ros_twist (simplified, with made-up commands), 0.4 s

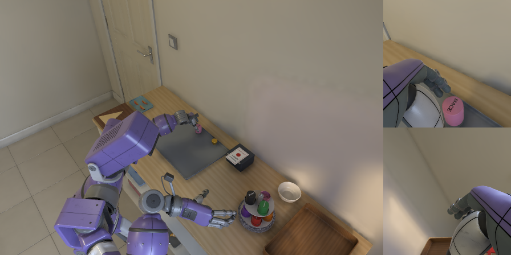R 469 -122 517, 60 63 -49, 74 -67 4, 96, tips 15 -12 123, 21 106 124, 4 106 125, -13 107 122. L 329 669 101, 43 8 -90, 21 -98 1, 72, tips 15 -3 125, 24 -90 126, 7 -91 126, -10 -40 66. Base. Camera 444 -614 1324, -8 72 -69, 100 9 -2

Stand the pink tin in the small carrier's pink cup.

right_twist: {linear: {x: 0.000, y: 0.000, z: 0.000}, angular: {x: 0.00, y: 0.00, z: 0.00}}
right_gripper: {position: 0.096}
right_thumb: {thumb_x: 0.000, thumb_y: 0.000, thumb_z: 0.000}
right_index: {index_x: 0.000, index_y: 0.000, index_z: 0.000}
right_middle: {middle_x: 0.000, middle_y: 0.000, middle_z: 0.000}
right_ring: {ring_x: 0.000, ring_y: 0.000, ring_z: 0.000}
left_twist: {linear: {x: -0.032, y: 0.058, z: -0.010}, angular: {x: -0.01, y: 0.00, z: 0.11}}
left_gripper: {position: 0.073}
left_thumb: {thumb_x: 0.000, thumb_y: 0.000, thumb_z: 0.000}
left_index: {index_x: 0.000, index_y: 0.000, index_z: 0.000}
left_middle: {middle_x: 0.000, middle_y: 0.000, middle_z: 0.000}
left_ring: {ring_x: 0.000, ring_y: 0.000, ring_z: 0.000}
cmd_vel: {linear: {x: 0.000, y: 0.000}, angular: {z: 0.000}}
